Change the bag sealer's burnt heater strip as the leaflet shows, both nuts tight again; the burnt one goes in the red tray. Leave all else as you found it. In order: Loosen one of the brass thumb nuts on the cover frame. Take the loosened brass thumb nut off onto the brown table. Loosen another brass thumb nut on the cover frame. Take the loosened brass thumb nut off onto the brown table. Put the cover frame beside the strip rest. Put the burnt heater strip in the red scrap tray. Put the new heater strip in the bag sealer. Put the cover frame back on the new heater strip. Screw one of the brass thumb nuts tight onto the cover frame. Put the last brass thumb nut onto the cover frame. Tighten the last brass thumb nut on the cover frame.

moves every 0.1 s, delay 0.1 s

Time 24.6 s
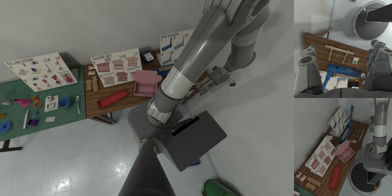C569 R620670346500600500414500449152t500408676i530590678m500590678r470590678e550533325

hold
Ri500503499r500503499
Ri500513494r500513494
Ri500520490r500520490
Ri500528483r500528483
Ri500521485r500521485
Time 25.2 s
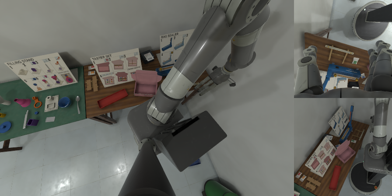C569 R620670346500600500414500449152t500407676i530611668m500590678r470611668e550533325

Ri500511491r500511491
Ri500505496r500505496
hold
Rt500501500i500507494m500499500r500507494
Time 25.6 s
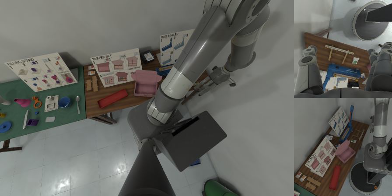C569 R620670346500600500414500449152t500407676i530620661m500590678r470620661e550533325

R497500502500494500500t500509500m500491500
R494501505500485500500t500512500m500488500
R489503508500477500500t500511499m500489499
R485504511500473500500t500509499m500490499
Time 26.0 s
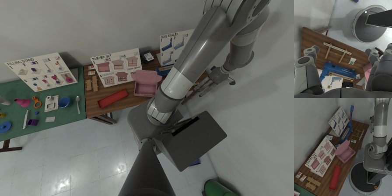C569 R617670348500600500427500432136t500419676i530625657m500578678r470625657e550533324

R480504516500471500500t500507500m500489500
R476505519500468500500t500507500m500488500
R474506520500465500500t500507500m500488500
R473506521500463500500t500507500m500488500e497498497
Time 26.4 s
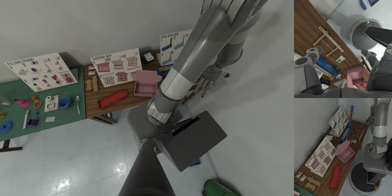C569 R607673356500600500469500405114t500427676i530625657m500564678r470625657e547532324

R472506522500462500500t500508500m500488500e498498497
R472506522500460500500t500508499m500488500
R472506523501458501500t500509500m500488500
R472507522500457501500t500509500m500488500
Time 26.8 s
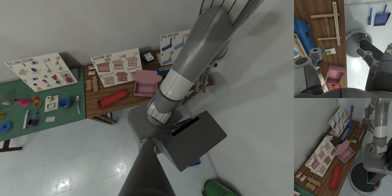C569 R595675366500600500532500405091t500436676i530625657m500550678r470625657e546531323

R472507521500456500500t500510500m500488500
R471506522500455500500t500510500m500488500
R472506522500455501500t500510500m500488500e504503503
R473506522501454501500t500510500m500490500e506503503
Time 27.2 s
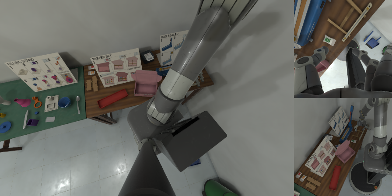C569 R582678376500600500586499449066t500446676i530625657m500535678r470625657e547532326

R473507522501454501500t500511500m500495500e504504506
R471507522500455500500t500512500m500497500e504505508
R471506522500455500500t500512500
R472506522500455501500t500512500
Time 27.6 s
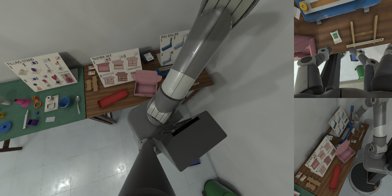C569 R571681385501600500600499509049t500457676i530625657m500530678r470625657e548534328

R473506522500456501500t500504499i500499500m500494499r500499500
R472507521500458500500t500513496i500497503m500478493r500497503
R472507522501459500500t500503499i500500499m500497499r500500499
R472506522501460501500t500513497i500496503m500488496r500496503
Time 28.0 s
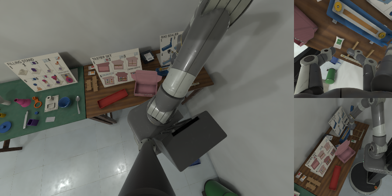C569 R557685396500600500565500576023t500469674i530624658m500516674r470624658e549538335

R473506522500463500500t500500502i500501499m500512504r500501499e505511513
R473506521500465500500r500503497
R474506520500467500500t500496502i500505496m500512503r500503497
R477505517500469500500i500505496r500505496
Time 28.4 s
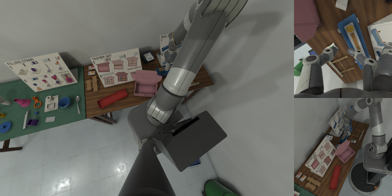C569 R544687406500600500514500599033t500470676i530622660m500527678r470619662e550543341

R482504514501472501500m500502500r500505496
R486503511501475501500i500502498r500508493
R490502508500482500500i500502498r500504496
R492502506500491500500
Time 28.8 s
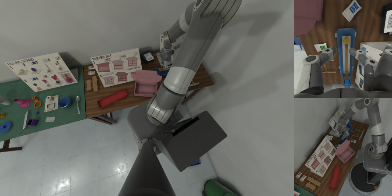C569 R538689411500600500476500597035t500470676i530622659m500528678r470624657e551547345

R494501504500497500500i500503497
hold
R500500500
hold
hold
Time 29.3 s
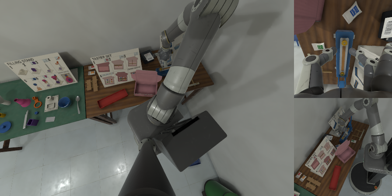C569 R536689412500600500474500596035t500470676i530622659m500528678r470624657e551548346

R500501500500508500500
R500503500500520500500
R500505500500530500500
R500506501501536500500e491500505
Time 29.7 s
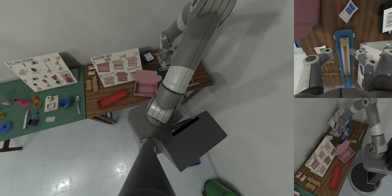C569 R536690412500600500494500600036t500470676i530622659m500528678r470625657e549548347

R500507500500542500500e489500506
R500509500500546500500e485501507
R499510501500549500500e483502508
R499511501500551500500e482503509
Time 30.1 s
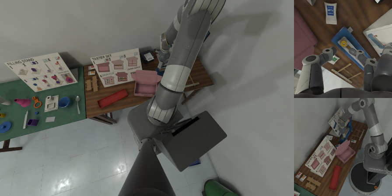C569 R536694412499600500566501575036t500470676i530622659m500528678r470625657e542548351

R499511500500552499500e481503509
R499510500500553499500
R500509501501553500500
R500508501501552500500
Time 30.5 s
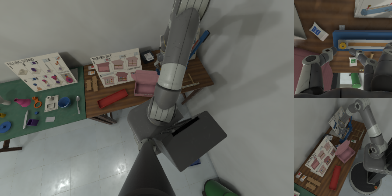C569 R536699413499600500600501501036t500470676i530622659m500528678r470625657e533550355

R500507500500549499500
R499505501500546499500
R499504500500542500500e485503504
R500504500500538500500e488503504
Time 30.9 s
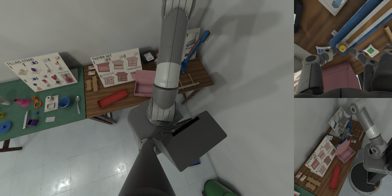C569 R536702413499600500575500434036t500470676i530622659m500528678r470625657e525551358

R501504500500530499500e489503504
R499504500500520499500e492502503
R499502500500511500500e495502502
hold
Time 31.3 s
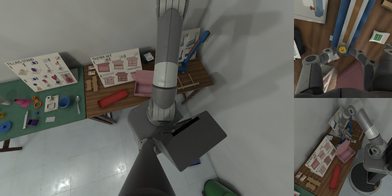C569 R536703413500600500548500412036t500470676i530622659m500528678r470625657e521553359

hold
R500501500
R500503500
R500504500t500504500i500503497m500496500
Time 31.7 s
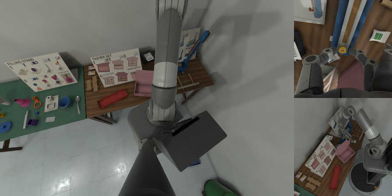C569 R536704413500600500548500412036t500470676i530622659m500528678r470625657e521553359

R500503500t500505500m500495500
Rt500505500m500495500
Rt500505500i500503497m500495500
Rt500502499m500497499
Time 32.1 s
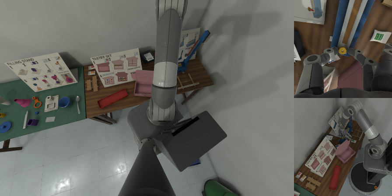C569 R536705413500600500548500413025t500474676i530621660m500523678r470625657e521554360

Rt500506498i500501499m500491497r500496503
R500500499t500511496i500498502m500484494r500493506
Rt500515495i500494505m500479492r500492506
R500499499500496500500i500492506m500481492r500492506
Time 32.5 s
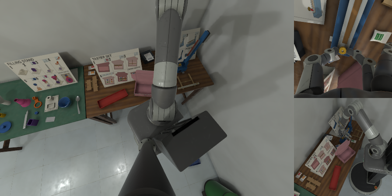C569 R536705413500600500549500413020t500476675i530618663m500519677r470619662e521554360

R500499500500476500500t500515495i500492506m500480492r500492506
R500500500500455500500i500494504r500492505
R500499500500446500500i500494504r500492505
R500499499500445500500i500495503r500492505e525499496
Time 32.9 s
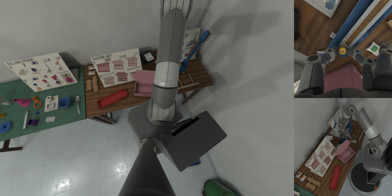C569 R536705413500600500583500445019t500476675i530610669m500519677r470610668e525553359

R500500499500445500500i500495503r500492504
R500500500500445501500i500496502r500492504
R500499500500445501500i500496502r500493504
R500499499500445500500i500496502
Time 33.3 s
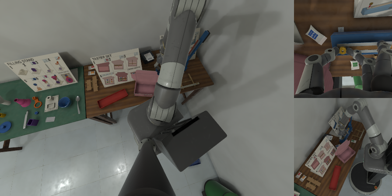C569 R536705413500600500592500538019t500477675i530603672m500519677r470600673e538554357

R500500499500445500500i500495502r500496503
R500500499499446500500e524505496
R500500499499446500500i500496502r500497501
R500500500500445500500i500496502
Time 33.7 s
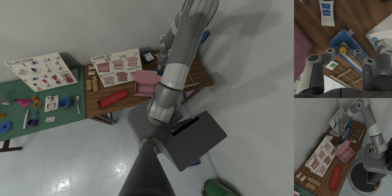C569 R536705413500600500531500595019t500477675i530598675m500520677r470596676e547556356

R500500499500445500500
R500500499499445500500
R500500499499446500500t500513495m500480492e522508496
R500500499500447501500
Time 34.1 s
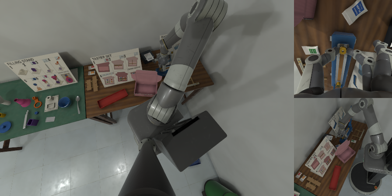C569 R536705413501600500457500591019t500477675i530595676m500520677r470594676e553557355

R500500499500448501500
R500500499500449500500
R500500499500450499500e518510497
R500500499500450499500
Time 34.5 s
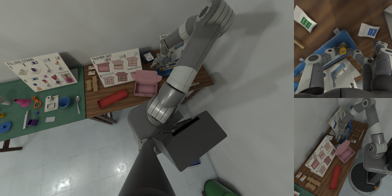C569 R536705413500600501402500522019t500477675i530595676m500520677r470594676e564562352

R500500500499462500500
R500500500499483500500
hold
hold
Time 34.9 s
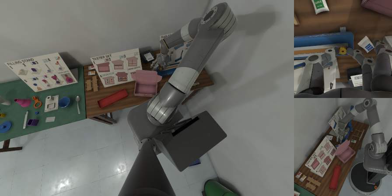C569 R536705413500600500401500487019t500477675i530595676m500520677r470594676e566564352

Rt500510497m500485495
R500499499500504500500t500503499m500495498
R500500499500523500500t500499500m500501500e485491502
R500500500500543500500t500498500m500502500
R499499500500551499500t500497500m500502500
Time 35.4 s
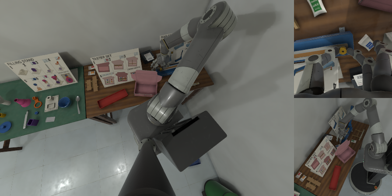C569 R535704413500600500401500512022t500476675i530595676m500522677r470594676e561561353

R500500500500552499500
R501500500500552500500
R500499500500553500500e486494503
R500499501500553500500
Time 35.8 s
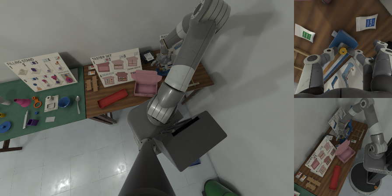C569 R536704413500600500441500581027t500474676i530595676m500524678r470594676e554558355

R501500500500554500500i500505497r500506498
R501500500500555500500i500514492m500501500r500514493
R500500500500555500500i500515492r500515492
R500500500501554500500t500499500i500515491r500516490
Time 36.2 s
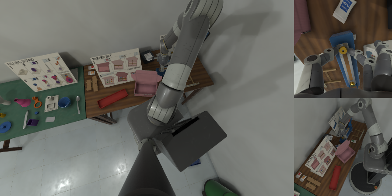C569 R536705413500600500523500597027t500474676i530604672m500524678r470604672e545555356

R500500499500554500500i500514491m500501500r500515490e481495502
R500499499500555500500i500512491r500512491
R500499500500555499500i500509493r500508493
R499500500500554499500e480498503
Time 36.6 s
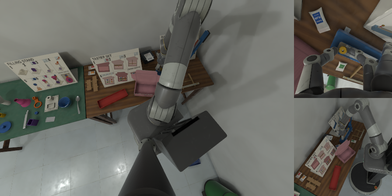C569 R536704413500600500589500546029t500473676i530621661m500525678r470621661e535553358

R499500500500554500500i500503497r500503497
R500500499500554500500
R500500499500555500500t500501500m500499500
R499500500500555500500i500502498
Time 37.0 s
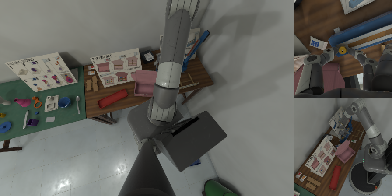C569 R536704413500600500593500463029t500473676i530622660m500525678r470624657e526553359

R500500500500553499500t500504499i500501499m500494498r500497503
R500500500500537499500t500500501i500502498m500500501r500500501
Rt500501500i500504497m500499500
R501500499500485500500t500505499i500502498m500494499r500498502e510499499
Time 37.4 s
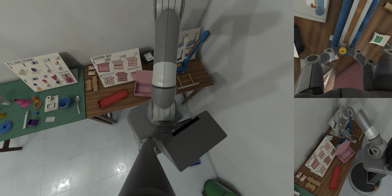C569 R536704413500600500550500414025t500474676i530620661m500523677r470624658e519554360

R501500500500460500500t500510497i500498502m500485495r500494505
R501500500500447500500t500512496i500492506m500484494r500491507
R500500500500444500500t500512496r500491507
R500500500500445500500t500512496i500492506m500486495r500492506e525500496
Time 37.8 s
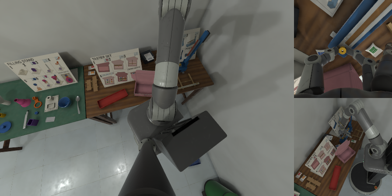C569 R536705413500600500592500460021t500475675i530617663m500519677r470616664e527553359

R500499500500445500500i500492505r500492505
R500499500500445501500i500492505r500492505
R500500500500446501500i500492505r500493504
R500500500500446500500i500492505m500485495r500492504
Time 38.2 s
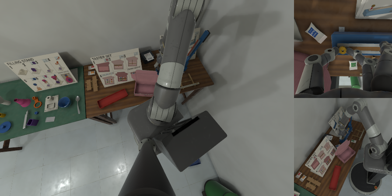C569 R536704413500600500590500543020t500476675i530608669m500520677r470607671e538553357

R500500500500445500500i500492505
R500500500499445500500i500493504r500494503e524505497
R500500500499446500500r500494503
R500500499500445500500
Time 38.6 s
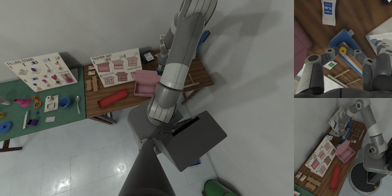C569 R536704413500600500526500597020t500476675i530599675m500520677r470599674e547556356

R499500499500445500500
R499500499499447500500t500509497m500486495
R500500499499448500500e521508496
R500500499500448501500
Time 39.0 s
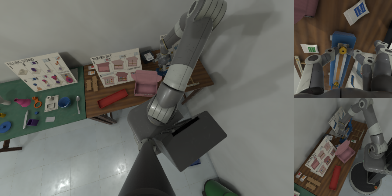C569 R536704413501600500444500583020t500477675i530598676m500520677r470595676e555558354

R500500499500448501500
R500500499500448500500
R499500499500449499500e517509497
R500500499500458499500
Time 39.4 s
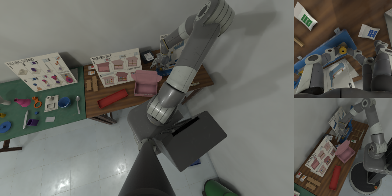C569 R536704413500600501401500516020t500477675i530598676m500520677r470595676e563562352

R500500499500479500500
R500500499499495500500
hold
hold
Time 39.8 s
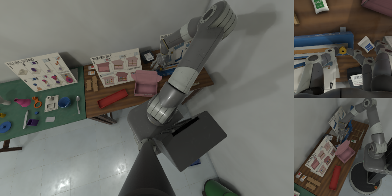C569 R536704413500600500401500486021t500476675i530598676m500520677r470595676e565563352

Rt500505498m500491497
R500500499500505500500t500501500m500498500
R500500499500524500500t500499500m500501500e484491503
R500500499500544499500t500498500m500503500
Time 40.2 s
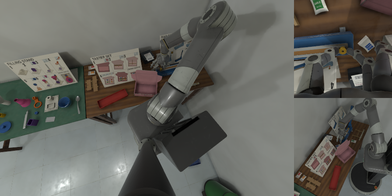C569 R535704413499600500400499502022t500476676i530598676m500522678r470595676e562562353

R500500500500552499500
R500500501500553500500t500498500
R501499501500553500500
R500499500500552500500e485493502
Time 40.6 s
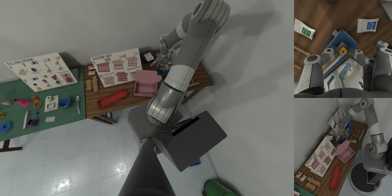C569 R536704413500600500426500568027t500474676i530598676m500524678r470595676e555558354

R499500500500553500500
R501500500500555500500i500509495m500501500r500510495
R501499500500555500500i500511494r500512494
R500500500500555500500i500514491r500515491e482495503
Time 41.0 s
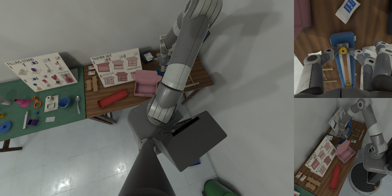C569 R536704413500600500513500599028t500473676i530604672m500524678r470603673e545555356

R500500499500555500500t500499500i500513491r500515490
R500500500500555499500i500513490r500515489
R500500500500555499500i500511491m500501500r500512491
R499500499500555500500i500508494r500507494e481497502
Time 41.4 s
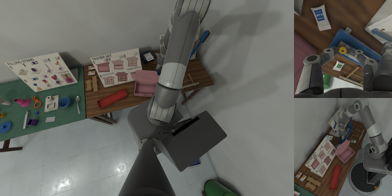C569 R536705413500600500584500554029t500472676i530620661m500525678r470620661e536554358

R500500499500555500500r500504497
R501500500500554500500i500502498r500502498
R499499500500555499500
R499499499500555499500t500501500i500501499m500499500r500501499e478500502
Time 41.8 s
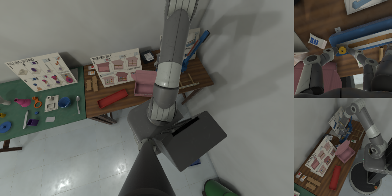C569 R536704413500600500596500471030t500472676i530624658m500526678r470624658e526553359

R500500499501554500500t500504500m500496500r500501499
R501500500500553500500
R500500500500537499500t500501500m500500501
R500500500500514499500t500504499i500497502m500497499r500498502
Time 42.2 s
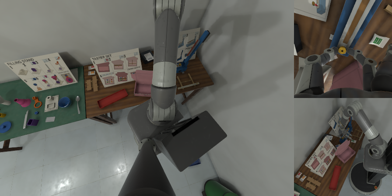C569 R536704413500600500550500413025t500474676i530625656m500523678r470625657e517554360

R500500499500485500500t500507497i500493506m500491496r500493506
R501500500500459500500t500511496i500493506m500485494r500493506
R501500500500446500500i500492506r500492506e525498497
R500500500500443500500t500511497i500492506m500487496r500492506
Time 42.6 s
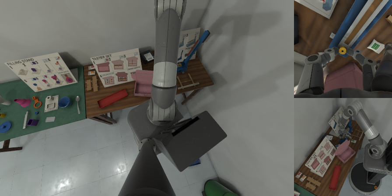C569 R536704413500600500586500448020t500476675i530617663m500519676r470617663e523553359

R500499500500444500500i500492506r500492506
R500499500500444500500i500492505r500492505
R500500500500444500500i500492505r500492505
R500500500500445500500i500492505m500486495r500492505e526502497
